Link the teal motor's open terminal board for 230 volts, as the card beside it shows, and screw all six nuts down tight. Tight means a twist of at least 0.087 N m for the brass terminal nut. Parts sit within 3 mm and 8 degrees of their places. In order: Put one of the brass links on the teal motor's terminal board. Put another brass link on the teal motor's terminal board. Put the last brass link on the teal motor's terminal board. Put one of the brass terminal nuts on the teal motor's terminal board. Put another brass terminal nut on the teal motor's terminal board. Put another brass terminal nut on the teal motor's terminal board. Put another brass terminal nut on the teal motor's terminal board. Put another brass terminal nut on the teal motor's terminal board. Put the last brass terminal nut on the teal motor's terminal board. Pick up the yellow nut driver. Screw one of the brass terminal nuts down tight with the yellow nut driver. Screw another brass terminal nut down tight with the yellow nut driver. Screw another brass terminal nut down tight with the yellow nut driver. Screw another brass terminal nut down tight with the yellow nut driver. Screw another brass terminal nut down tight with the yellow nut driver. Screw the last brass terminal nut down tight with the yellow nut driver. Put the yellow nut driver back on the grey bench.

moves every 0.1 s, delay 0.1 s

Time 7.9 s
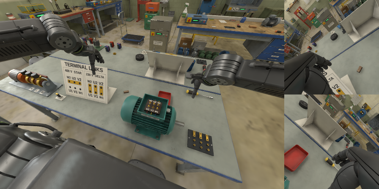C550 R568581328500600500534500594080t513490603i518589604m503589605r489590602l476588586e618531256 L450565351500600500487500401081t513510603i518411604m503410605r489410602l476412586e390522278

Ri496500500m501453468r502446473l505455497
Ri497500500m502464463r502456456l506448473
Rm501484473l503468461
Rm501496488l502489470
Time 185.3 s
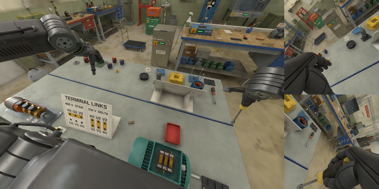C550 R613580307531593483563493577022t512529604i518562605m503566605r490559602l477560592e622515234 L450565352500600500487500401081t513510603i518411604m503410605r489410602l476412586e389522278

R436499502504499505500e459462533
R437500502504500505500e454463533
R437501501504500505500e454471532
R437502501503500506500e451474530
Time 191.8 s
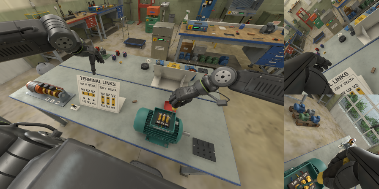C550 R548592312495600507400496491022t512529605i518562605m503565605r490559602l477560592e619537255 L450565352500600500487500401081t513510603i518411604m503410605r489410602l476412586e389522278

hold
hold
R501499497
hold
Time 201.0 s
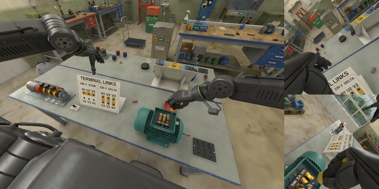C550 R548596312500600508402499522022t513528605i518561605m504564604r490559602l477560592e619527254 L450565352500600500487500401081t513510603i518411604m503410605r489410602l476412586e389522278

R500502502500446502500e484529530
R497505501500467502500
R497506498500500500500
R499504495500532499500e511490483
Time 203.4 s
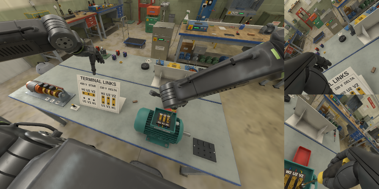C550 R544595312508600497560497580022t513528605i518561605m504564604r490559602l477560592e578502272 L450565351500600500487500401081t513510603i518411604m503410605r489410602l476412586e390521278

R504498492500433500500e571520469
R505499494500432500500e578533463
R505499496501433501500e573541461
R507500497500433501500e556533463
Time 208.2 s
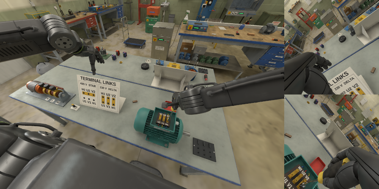C550 R545595312506600499505501600022t513528605i518561605m503565604r490559602l477560592e595505266 L450565351500600500487500401081t513510603i518411604m503410605r489410602l476412586e390522278

R506499496500435501500e548530468
R506499498501440501500e524510477
R505498500502448502500e514510487
R502496502502454502500e519531494
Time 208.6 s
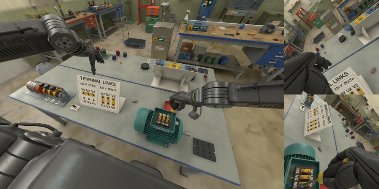C550 R546595310506600501435503576022t512528605i518561605m504565605r490559602l477560592e612515255 L450565351500600500487500401081t513510603i518411604m503410605r489410602l476412586e389522278

R502497503501454502500e524554500
R504498502500447501500
R506499501499439502500
R505499501499434502500
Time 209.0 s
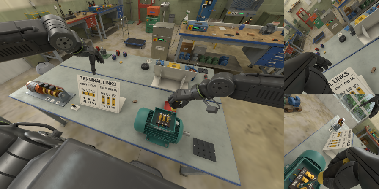C550 R547595312504600505404502528022t512528605i518561605m504565605r490559602l477560592e619528254 L450565352500600500487500401081t513510603i518411604m503410605r489410602l476412586e390522278

R502498501500440503500e482528532
R499498501500460502500
hold
hold
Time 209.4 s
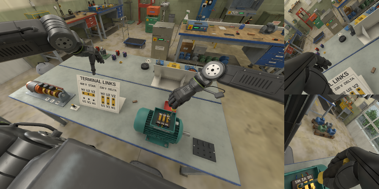C550 R548594312498600505405500470022t512528605i518561605m504565605r490559602l477560592e615539262 L450565351500600500487500401081t513510603i518411604m503410605r489410602l476412586e389522278

hold
hold
hold
R501506499501500501500
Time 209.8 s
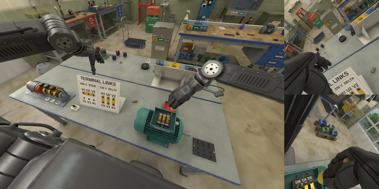C550 R548594313498600505406500465022t512528605i518561605m504565605r490559602l477560592e615539264 L450565351500600500487500401081t513510603i518411604m503410605r489410602l476412586e389522278

R500511499
R500513498501500501500 L500499498
R500509498501504500500
R500505497501522500500
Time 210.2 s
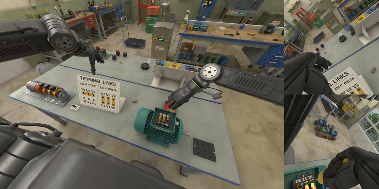C550 R548598313497600506406499465022t512528605i518561605m504565605r490559602l477560592e615541263 L450565351500600500487500401081t513510603i518411604m503410605r489410602l476412586e390522278

R500503495501543500500e516486476
R499503495500558500500e516472471
R499503495500562500500
R498503496500558501500
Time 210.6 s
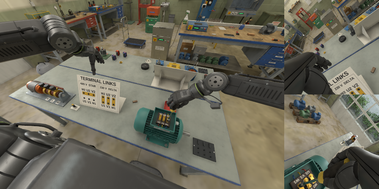C550 R548598312502600507401501513022t512528605i518561605m504565605r490559602l477560592e619537258 L450565352500600500487500401081t513510603i518411604m503410605r489410602l476412586e390522278

R497502496500551501500e494465493
R496503496500547501500e499492498
R496503497500551500500e501513506
R496502499501559500500e495520518
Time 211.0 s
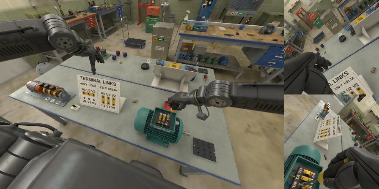C550 R547598312504600505422501563022t511528605i518561605m504565605r490559602l477560592e619525254 L450565352500600500487500401081t513510603i518411604m503410605r489410602l476412586e390522279

R497502501502565500500e481512532
R496502502502568500500e466498543
R495502503501568500500e446475548
R495502503501568500500e429456546
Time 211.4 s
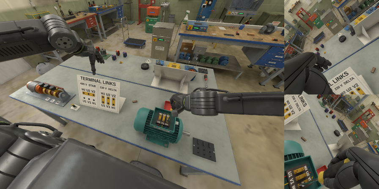C550 R545598312506600500493500600022t511528605i518561605m504565605r490559602l477560592e614529262 L450565352500600500487500401081t513510603i518411604m503410605r489410602l476412586e389522279

R496502503501568499500e415446539
R499501503501567498500t506526489m500491498e411448528
R501496502501550498500e428457512
R502490500e453466498
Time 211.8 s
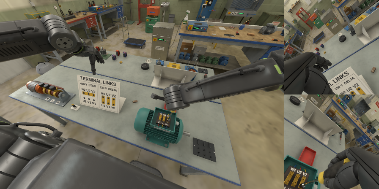C550 R544598313505600496565500576022t511528605i518561605m503565605r490559602l477560592e589513275 L450565352500600500487500401081t513510603i518411604m503410605r489410602l476412586e390522278

R502488498500493499500e488475488
R503490495500464500500e521487481
R504495493500444500500e542496476
R504497493500435500500e553502471
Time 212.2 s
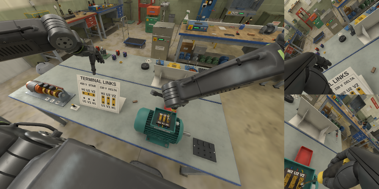C550 R545595312506600496564499577022t513528605i518561605m503565605r490559602l477560592e581504272 L451565351500600500487500401081t513510603i518411604m503410605r489410602l476412586e391521277

R503498494500432500500e566518468
R503498495500432500500e574536465
R505499496500433501500e568542464
R507499497500434501500t503526488e545523467
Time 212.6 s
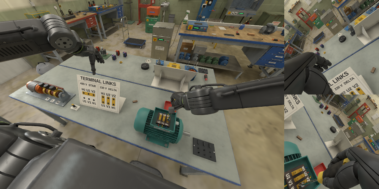C550 R545595311508600500482501598022t513528605i518562605m503565605r490559602l477560592e601508263 L450565352500600500487500401081t513510603i518411604m503410605r489410602l476412586e390522278

R507499498501441502500e517500478
R504497501502450502500e510501488
R502496503503458502500e518526494
R502497503501458501500e529558498
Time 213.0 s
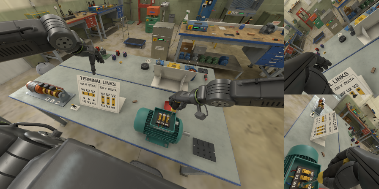C550 R546595311506600504428501570022t513528605i518562605m503565605r490559602l477560592e611513254 L450565351500600500487500401081t513510603i518411604m503410605r489410602l476412586e389522278

R504499502500450501500
R507499501499441501500
R506498501500434502500
R502497501500439503500t502526488
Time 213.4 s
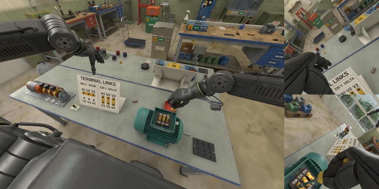C550 R548594312502600506401501511022t513528605i518562605m503565605r490559602l477560592e619532255 L450565352500600500487500401081t513510603i518411604m503410605r489410602l476412586e389522278

R499498500500458502500
hold
hold
R501499498
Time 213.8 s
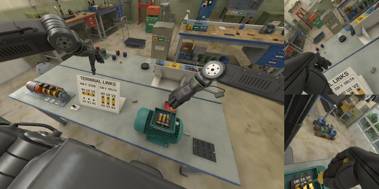C550 R548594312497600506406499465022t512528605i518562605m503565605r490559602l477560592e616541262 L450565351500600500487500401081t513510603i518411604m503410605r489410602l476412586e390522277

R502499498500500500500
hold
R501502499
R501508499
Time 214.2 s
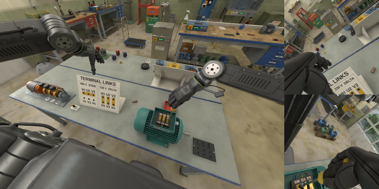C550 R548594313497600506406499465022t512528605i518562605m503565605r490559602l477560592e615541263 L450565351500600500487500401081t513510603i518411604m503410605r489410602l476412586e389522278

R501513499
R501512499e498504503
R501508498500507500500e501500499
R500504496500527500500e510492486
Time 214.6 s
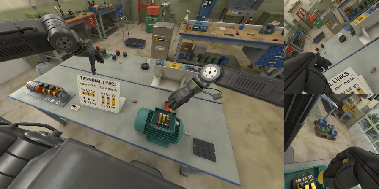C550 R548598313497600506406499465022t512528605i518562605m503565605r490559602l477560592e615542263 L450565351500600500487500401081t513510603i518411604m503410605r489410602l476412586e390522278

R499503495500547500500e517484474
R499502494500559500500e516474471
R498502494501561500500e507462477
R497502495501556501500
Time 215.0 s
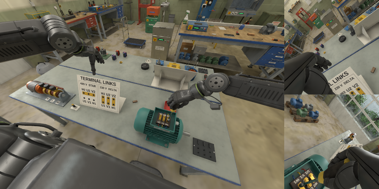C550 R548598312501600506400500508022t511529604i518561605m503565605r490559602l477560592e619537257 L450565351500600500487500401081t513510603i518411604m503410605r489410602l476412586e390522278

R496502495500551501500e495470494
R495503495500548501500e499497500
R495503497500554500500e500516509
R496502499501561500500m501490497e493520521
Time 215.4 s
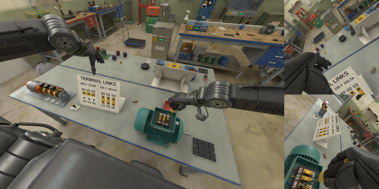C550 R547598311505600504429501570022t511529604i518561605m503565605r490559602l477560592e619527253 L450565352500600500487500401081t513510603i518411604m503410605r489410602l476412586e390522278

R496502501502566501500e478510535
R495502502502568501500e460491546
R494502502501568500500e441468550
R495502503500568499500e424452547
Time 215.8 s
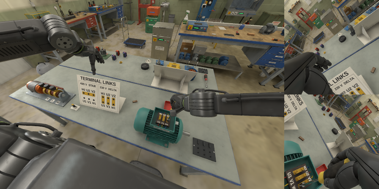C550 R545598311506600501488500599022t510528604i518561605m504565604r490559602l477560592e613530263 L450565352500600500487500401081t513510603i518411604m503410605r489410602l476412586e389522279

R496501503500568498500t506526489e415447537
R498500503501563498500e421457526
R500494502501544498500e446471512
R501489500501518499500e476481500
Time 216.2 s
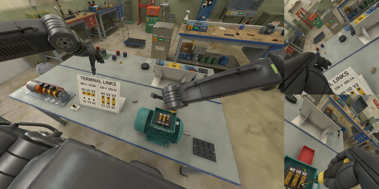C550 R544598312505600496562500579022t511528604i518561605m504565604r490559602l477560592e589514276 L450565352500600500487500401081t513510603i518411604m503410605r489410602l476412586e390522278

R503489497500483500500e507486488
R504493494500456500500e529490479
R504498492500440500500e543495472
R504500493501434500500e550501467
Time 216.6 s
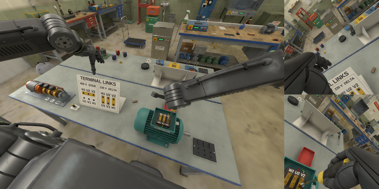C550 R544595312506600497552500586022t512528605i518561605m504565604r490559602l477560592e587508273 L450565351500600500487500401081t513510603i518411604m503410605r489410602l476412586e390521278

R504500494500433500500e558514464
R504501495500433500500e564529462
R506501496500434501500e559539463
R507501498500437501500e544532469
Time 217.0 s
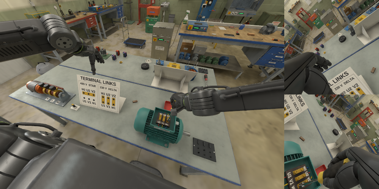C550 R545596311507600501476501597022t512528605i518561605m504565604r490559602l477560592e605511262 L450565352500600500487500401081t513510603i518411604m503410605r489410602l476412586e390522278

R507500499501443502500e523514479
R505499501502451502500e514514489
R503498503502456502500e516531495
R502499503501452501500e519559502
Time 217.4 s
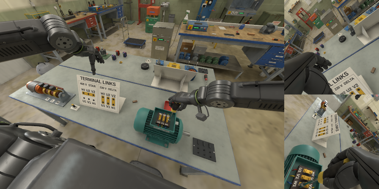C550 R547597310505600504425501567022t512528605i518561605m504565604r490559602l477560592e615519253 L450565351500600500487500401081t513510603i518411604m503410605r489410602l476412586e389522278

R503500502500444501500
R505501502500436502500
R504501503500434502500
R501503502500448502500
